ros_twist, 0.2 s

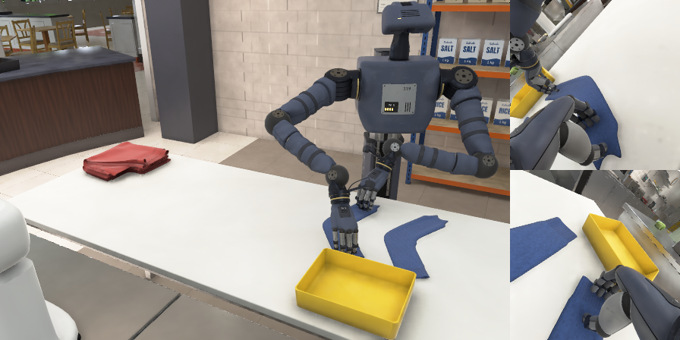R 623 -211 16, 1 1 -100, 98 19 1, 38, tips 15 20 124, 21 73 125, 4 73 125, -12 73 122, -28 76 109. L 337 -122 16, 1 -1 -100, -69 72 -2, 36, tips 15 -21 125, 21 -73 126, 4 -73 125, -13 -74 121, -27 -75 109. Base. Camera 1762 -345 783, -91 -12 -41, -11 99 -4

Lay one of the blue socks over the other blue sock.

right_twist: {linear: {x: 0.000, y: 0.000, z: 0.000}, angular: {x: 0.00, y: 0.00, z: 0.00}}
right_gripper: {position: 0.037}
right_thumb: {thumb_x: 0.000, thumb_y: 0.008, thumb_z: 0.000}
right_index: {index_x: 0.000, index_y: 0.000, index_z: 0.000}
right_middle: {middle_x: 0.000, middle_y: -0.008, middle_z: 0.003}
right_ring: {ring_x: 0.000, ring_y: -0.008, ring_z: 0.000}
right_little: {little_x: 0.000, little_y: -0.010, little_z: 0.000}
left_twist: {linear: {x: -0.001, y: -0.003, z: 0.000}, angular: {x: -0.01, y: -0.01, z: 0.00}}
left_gripper: {position: 0.036}
left_thumb: {thumb_x: 0.005, thumb_y: -0.012, thumb_z: -0.003}
left_index: {index_x: 0.000, index_y: 0.010, index_z: 0.000}
left_middle: {middle_x: 0.000, middle_y: 0.005, middle_z: 0.000}
left_ring: {ring_x: 0.000, ring_y: 0.008, ring_z: 0.000}
left_little: {little_x: -0.001, little_y: 0.009, little_z: 0.000}
cmd_vel: {linear: {x: 0.000, y: 0.000}, angular: {z: 0.00}}
